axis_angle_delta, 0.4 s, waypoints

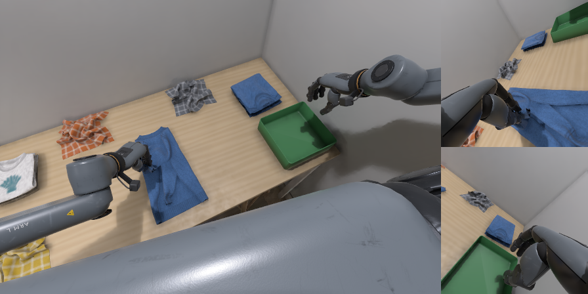R 424 -418 245, 0 -1 -100, 100 9 0, 40, tips 17 19 123, 26 75 125, 6 75 124, -15 75 121. L 413 151 135, 0 -1 -100, -88 48 0, 0, tips 16 -38 125, 24 -54 126, 6 -54 125, -13 -48 121. Base. Camera 111 -17 741, 44 -12 -89, -26 -96 0

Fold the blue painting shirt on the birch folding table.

right position: 0.0 0.0 0.0; gripper: 4.0; thumb: 0.0 -0.1 0.0; index: 0.0 0.0 0.0; middle: 0.0 0.0 0.0; ring: 0.0 0.0 0.0
left position: -2.3 -3.3 -1.3; rotation: 0.00 -0.01 -1.00 11.2; gripper: 0.0; thumb: 0.4 -3.2 -1.5; index: -0.2 2.1 -0.9; middle: 0.0 0.9 -0.5; ring: 0.0 -0.1 0.0
base: 0.0 0.0 0.0
